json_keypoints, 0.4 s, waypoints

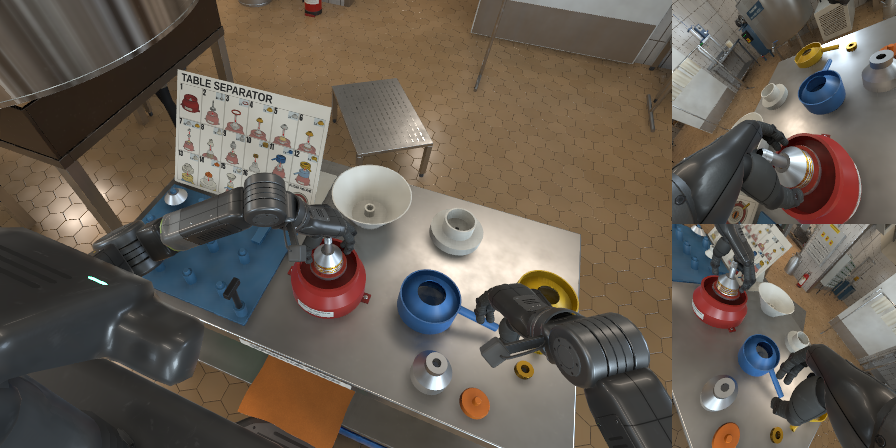R 398 -329 194, 1 0 -100, 86 50 1, 26, tips 15 26 124, 24 67 125, 7 67 125, -10 41 66, -21 40 59. L 470 -4 130, 0 1 -100, -71 70 1, 66, tips 14 -6 125, 24 -87 126, 6 -87 125, -10 -40 64, -22 -39 57. Base. Camera 62 -188 810, 56 23 -79, 39 -92 1
{"right": {"points": [397.2, -328.9, 314.1, 378.2, -340.5, 194.0, 417.8, -317.4, 194.2], "thumb": [14.8, 26.5, 124.2], "index": [23.8, 67.5, 125.1], "middle": [6.6, 67.1, 124.9], "ring": [-9.6, 40.5, 65.6], "little": [-21.5, 39.6, 59.2]}, "left": {"points": [469.6, -5.4, 249.5, 439.3, 26.5, 129.8, 500.6, -34.1, 129.2], "thumb": [14.5, -5.9, 124.7], "index": [23.7, -87.3, 125.7], "middle": [6.1, -86.8, 125.2], "ring": [-9.6, -40.4, 63.7], "little": [-21.6, -39.2, 57.4]}, "base": [0.0, 0.0, 0.000]}

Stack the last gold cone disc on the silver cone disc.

{"right": {"points": [397.3, -328.9, 314.1, 378.2, -340.6, 193.9, 418.1, -317.2, 194.2], "thumb": [14.5, 26.7, 123.8], "index": [24.6, 68.5, 125.2], "middle": [6.6, 67.2, 124.7], "ring": [-9.6, 40.5, 64.8], "little": [-21.2, 39.5, 58.6]}, "left": {"points": [469.3, -5.3, 263.5, 438.2, 27.5, 143.9, 501.2, -34.9, 143.2], "thumb": [14.5, -5.4, 124.7], "index": [23.6, -88.4, 125.7], "middle": [6.1, -88.7, 125.2], "ring": [-9.6, -40.4, 66.1], "little": [-20.7, -39.2, 59.5]}, "base": [-0.1, 0.0, 0.000]}
